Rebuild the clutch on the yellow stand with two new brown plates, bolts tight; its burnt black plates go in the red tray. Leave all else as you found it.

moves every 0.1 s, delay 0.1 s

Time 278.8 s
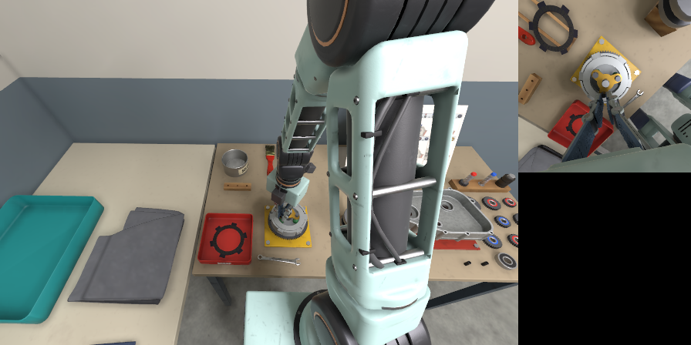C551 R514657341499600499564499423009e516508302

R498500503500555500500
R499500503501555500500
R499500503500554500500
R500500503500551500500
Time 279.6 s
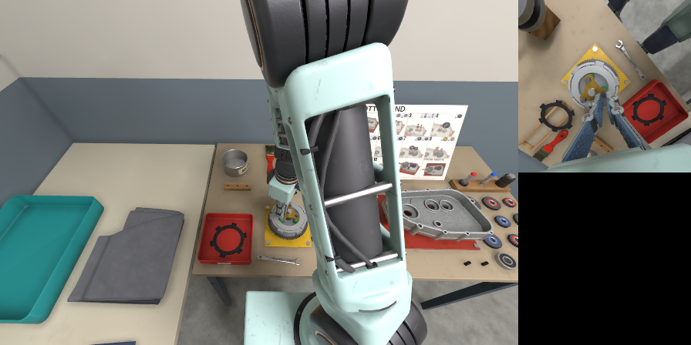C551 R514657343499600499448498415009e505510301

hold
R499500499501481500507
R498500498501461500500
R499500497500450500500
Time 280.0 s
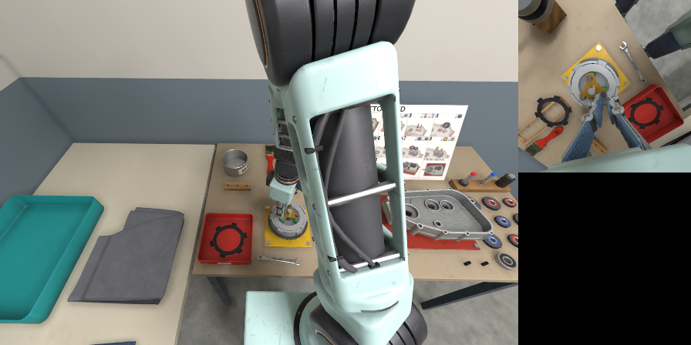C551 R513657343499600500473499404016e508510301

R501500496500445500500
R501500496500443500500
R502500496500441500500
R502500498500442500500
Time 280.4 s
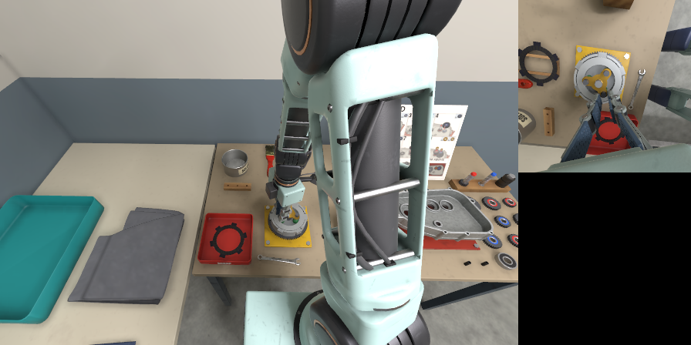C551 R514657341500600499545500411016e513509301

R503500498500442500500
R503500498500442500500
R503500498500446500500
R502500499500465500500
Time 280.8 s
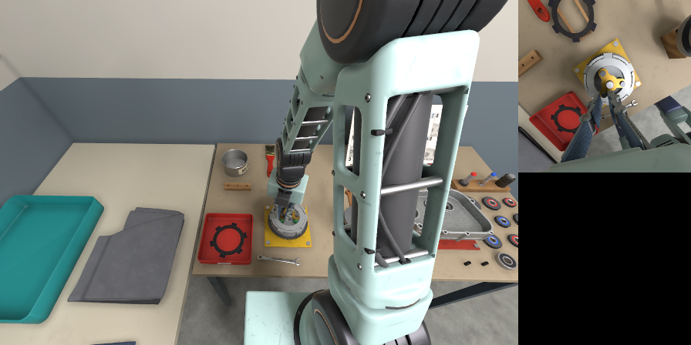C551 R515657340500600500597500478016e520508302

R501500500
hold
hold
R500500500499506500492
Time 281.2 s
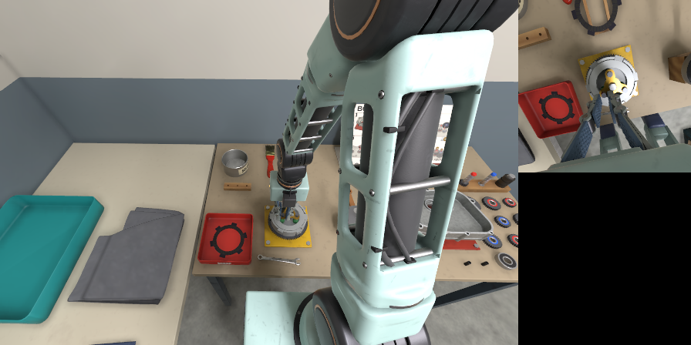C551 R515657340500600500600500498016e523507302

R499500500499514500500
R498500500500530500500
R497500501500545500500
R497500501500553500497
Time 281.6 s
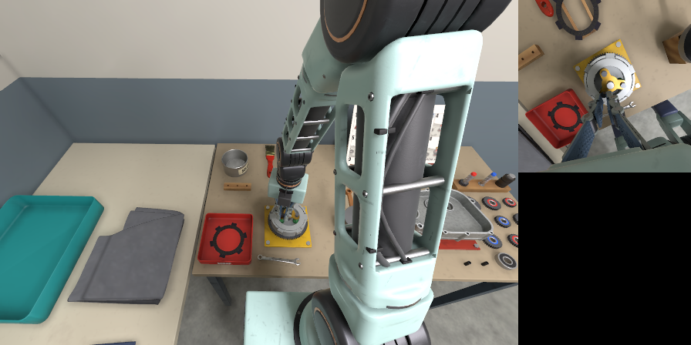C551 R515657340500600499594500465009e521508302

R497500502500555500500
R498500503500554500500
R498500503500555500500
R499500503500556500500
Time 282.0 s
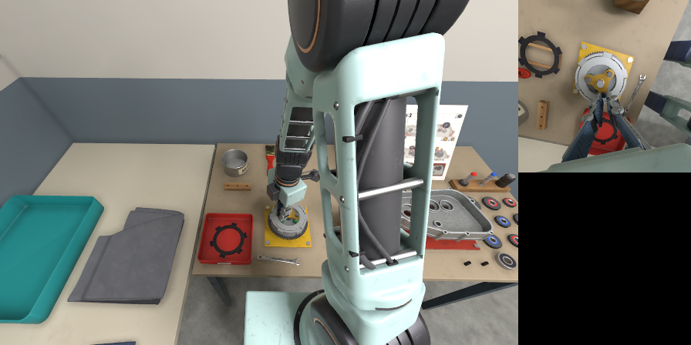C551 R514657341499600499538499408009e514508302

R499500503500555500500
R500500503500551499500
R500500503500543499500
R500500502500526500500
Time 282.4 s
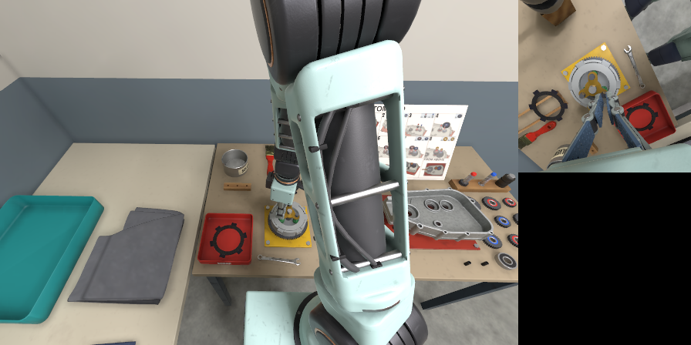C551 R514657343499600499461499408009e507510301

R500499501500509500500
hold
hold
R499500499501481500507
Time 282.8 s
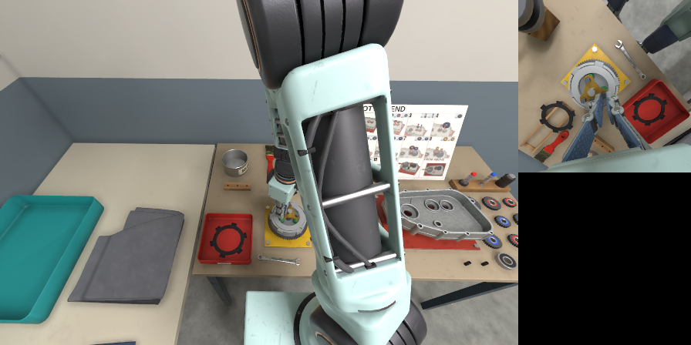C551 R514657343499600499447499415009e505511301

R499500498501461500500
R499500497500449500500
R500500496500444500500
R501500496500442501500
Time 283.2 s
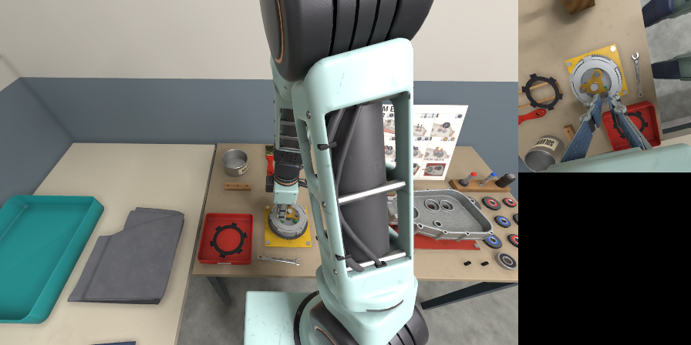C551 R514657342500600500515500401016e511509301

R502500496499443501500
R502500498500442500500
R503500498500441500500
R503500498500443500500
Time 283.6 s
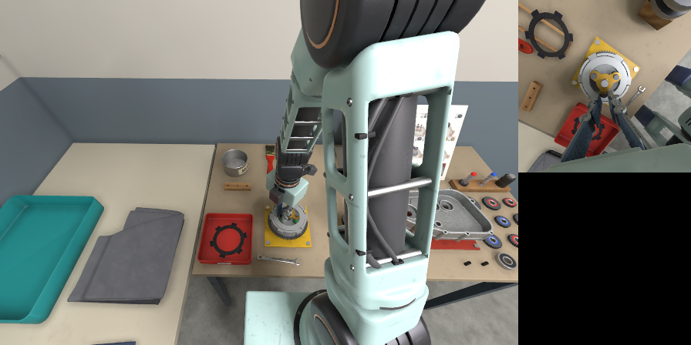C551 R514657341499600500579500439016e517508302

R503500498500446500500
R502500499500466500500
R501500500500488500500
hold
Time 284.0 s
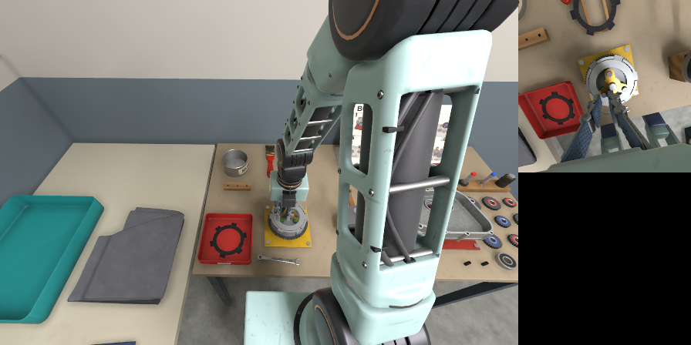C551 R515657340500600499600500498016e523508303

R500500500
R500500500500501500492
R500500500500506500500
R499500500500514500500
R498500500500530500497
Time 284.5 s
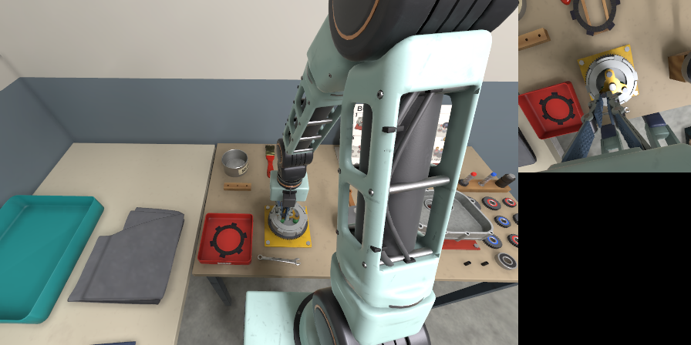C551 R515657340500600500600500491010e522508302

R497500501500545500500
R497500502500552500500
R497500502500555500500
R497500503500555500500
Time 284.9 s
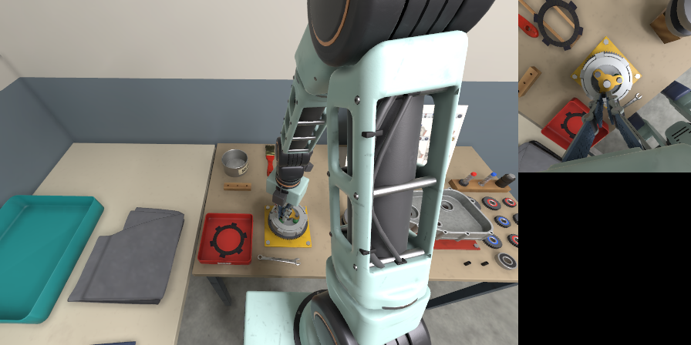C551 R514657341500600499579500439009e517508302

R498500503500555500500
R499499503500555500500
R499499503500555500500
R500499503500551500500
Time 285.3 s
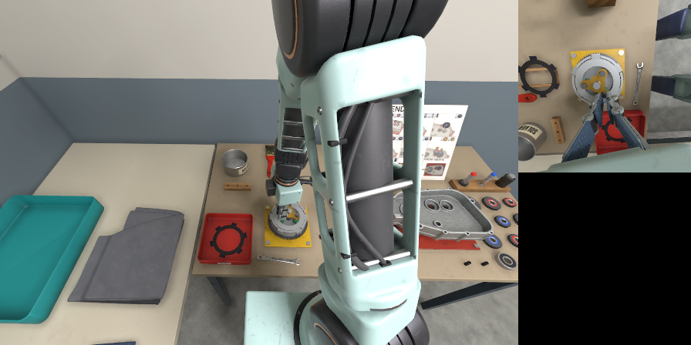C551 R514657342499600499497499400009e509510301

R500499503500544500500
R500499502500525500500
hold
hold
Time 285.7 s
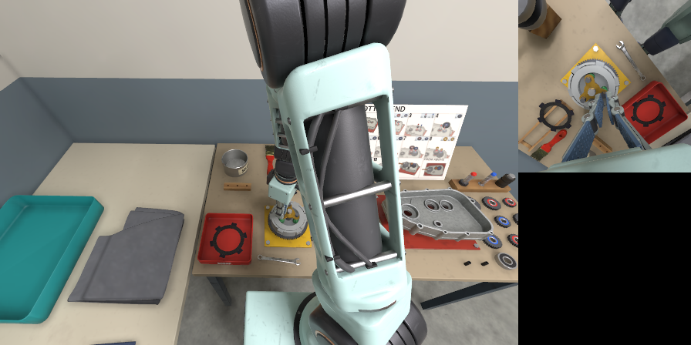C551 R514657343499600499448498414009e505511301

R499499499501481500507
R498499498501461500500
R499500497500449500500
R500500496500444500500
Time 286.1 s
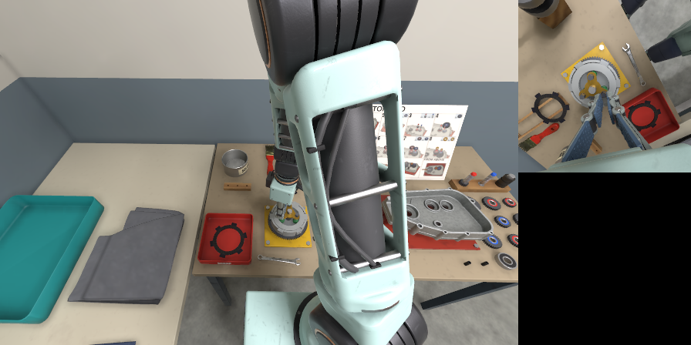C551 R513657342499600499483499402016e509509301

R501500496500443500500
R502500496500441500500
R503500498500441500500
R503500498500442501500
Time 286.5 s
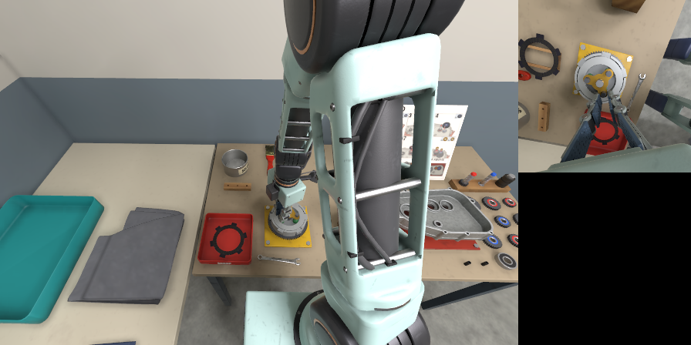C551 R514657341500600499555500417016e515508302

R503500498500442501500
R503500499500446500500
R502500499500466500500
R501500499500489500500
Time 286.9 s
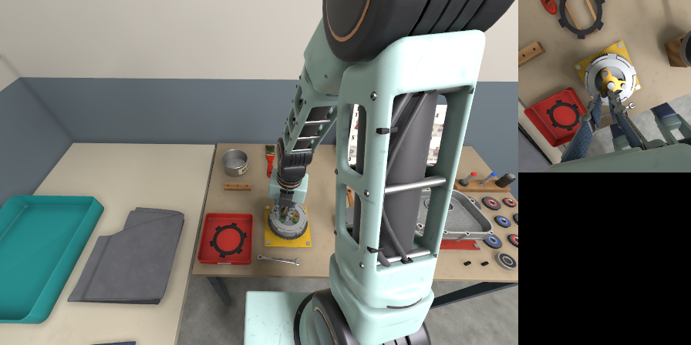C551 R515657340499600499600501494016e523508303

R500500500
hold
R500500500500501500492
R500500500500506500500
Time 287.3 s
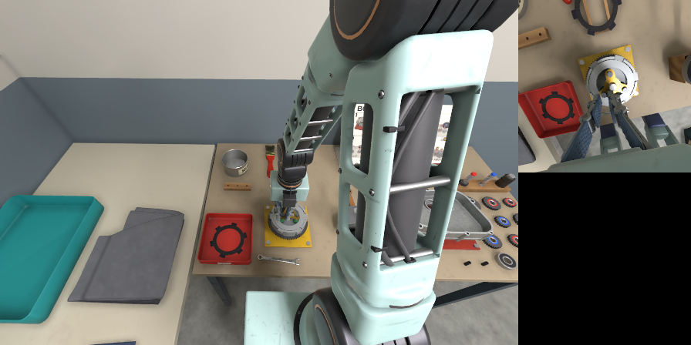C551 R515657340499600499600501497016e523508302

R499500500500514500500
R498500501500530500497
R497500501500545500500
R497500502500552500497
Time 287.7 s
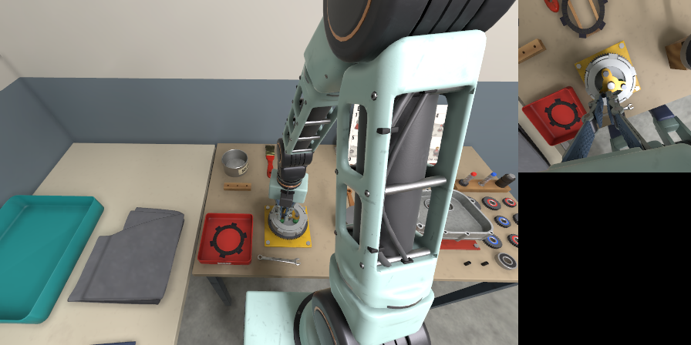C551 R515657340499600499596500473009e521508302

R497500502500554500500
R497500503500556500500
R498500503500555500500
R499500503500555500500
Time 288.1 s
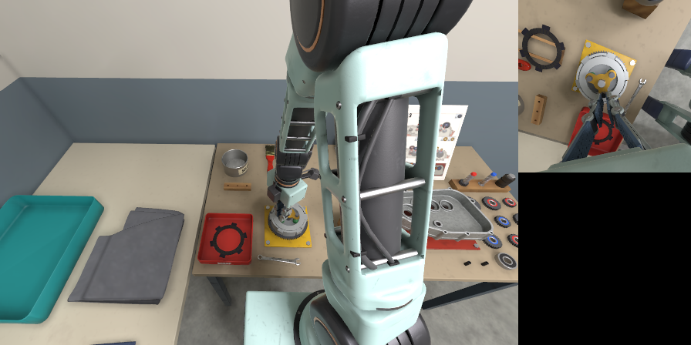C551 R514657341500600499537499407009e512509301

R500500504500554500500
R500500503500550500500
R500500503500543500500
R500500502500526500500
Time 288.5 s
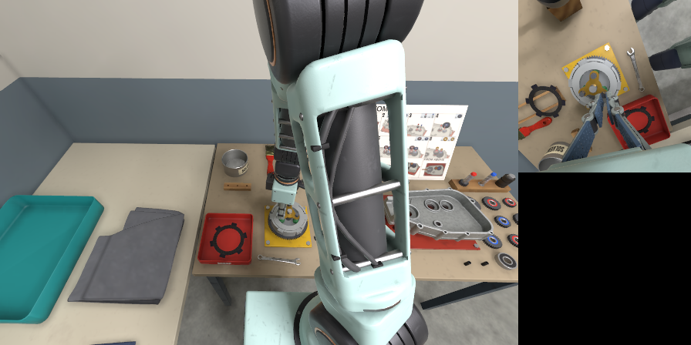C551 R514657343499600499469499405009e507510301

R500500501500509500500
hold
hold
R499500499500481500507
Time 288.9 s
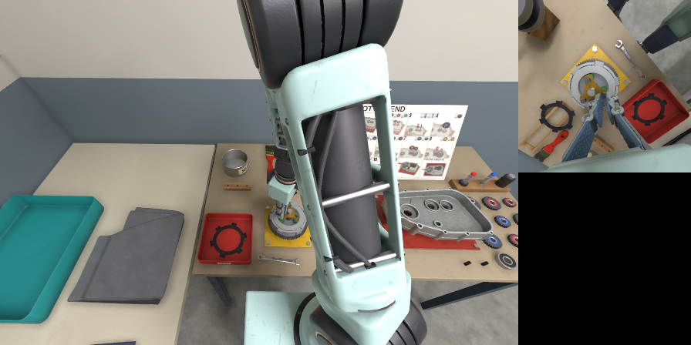C551 R514657343499600499448499415009e505511301

R499500498500462500500
R499500497501450500500
R500500496500445500500
R501500496500443500500
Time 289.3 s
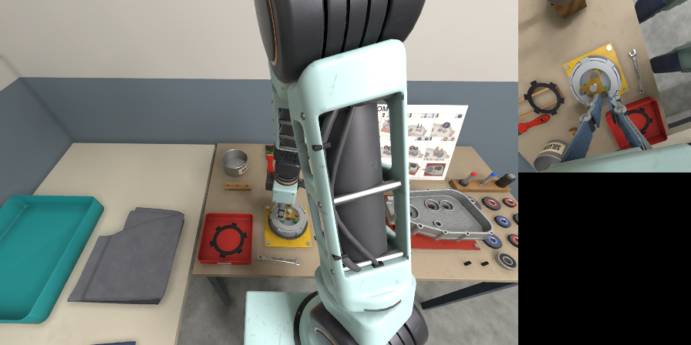C551 R514657342499600499493499400016e509509301

R502500496500442500500
R503500497500442501500
R503500498500441501500
R503500498500442500500
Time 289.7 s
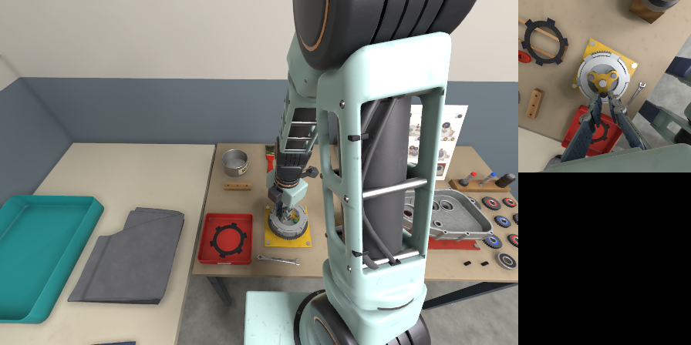C551 R514657341499600499572500431016e517508302

R503500498500447500500
R502500499500466500500
R501500500500488500500
hold
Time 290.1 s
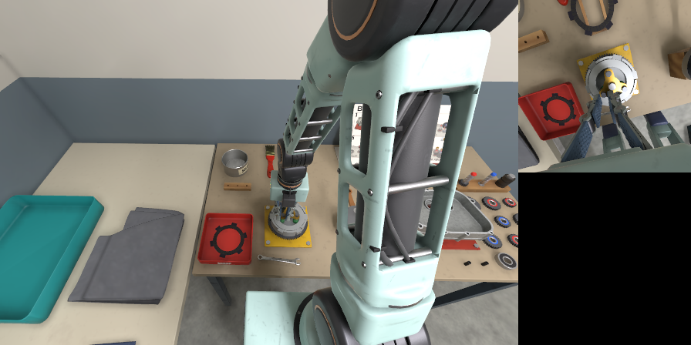C551 R515657340499600499600501498016e523508303

hold
R500500501500506500492
R499500501500515500500
R498500500500531500500
